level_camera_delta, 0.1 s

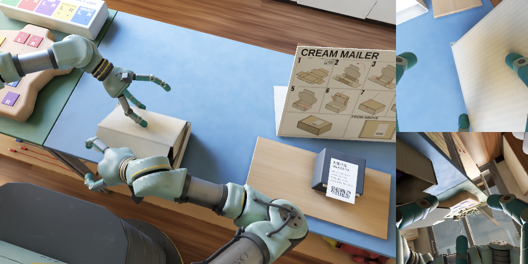R -247 743 246, -68 64 35, -73 -62 -29, 72, tips 0 -43 147, 39 22 146, -38 22 147. L -135 798 434, 72 61 -33, -19 -28 -94, 123, tips 0 70 147, 62 -36 147, -60 -31 147. Base. Camera 921, 1 92 40, 100 -1 0

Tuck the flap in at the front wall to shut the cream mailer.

R503496505499501500502t500497501i500500500m500500500 L500504498501501501504t500502500i500500500m499496499 B500500500
